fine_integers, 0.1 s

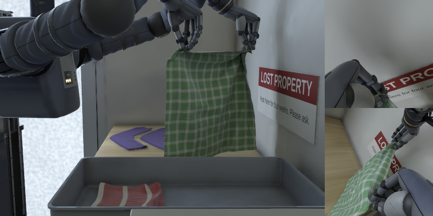R 460 -56 370, 7 0 -100, 75 66 5, 0, tips 13 43 124, 23 50 125, 4 51 126, -13 47 122, -27 49 109. L 667 109 372, 17 1 -99, -94 -31 -17, 0, tips 16 -37 125, 22 -49 125, 3 -45 124, -12 -47 122, -27 -49 109. Base. Camera 473 -1061 355, -7 99 -15, 100 7 0
46035,-5599,37030,12633,28091,364,0,1297,4276,12424,2260,5034,12478,380,5119,12611,-1268,4695,12199,-2749,4870,10896,66675,10875,37159,-24513,17727,-2018,0,1560,-3721,12467,2216,-4871,12516,276,-4531,12428,-1220,-4705,12151,-2712,-4857,10949,0,0,0

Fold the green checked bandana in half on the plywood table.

45597,-5124,34915,12763,28205,387,0,1848,7274,10940,1981,3691,11814,491,4141,12114,-1267,4771,12196,-2704,4907,10871,66382,11446,34989,-24589,17782,-1869,0,1888,-6878,10983,1858,-3128,11702,473,-3870,12034,-1219,-4708,12155,-2705,-4854,10949,-2,0,3
